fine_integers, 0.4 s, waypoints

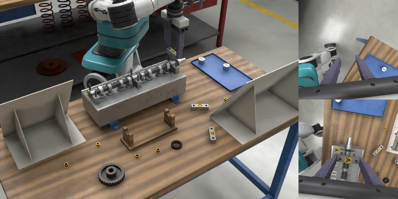R 342 -172 197, 1 0 -100, 81 -59 1, 71. L 320 240 226, 0 0 -100, 100 1 0, 50. Base. Camera 717 -1449 995, -28 73 -62, 94 35 0
34224,-17194,19682,27954,14162,72,7098,31992,24003,22612,-22079,-22328,5,4962,0,0,0

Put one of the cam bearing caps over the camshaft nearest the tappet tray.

34147,-16886,18615,28027,14205,108,6113,31992,23980,22650,-22082,-22337,7,4962,-21,-6,2
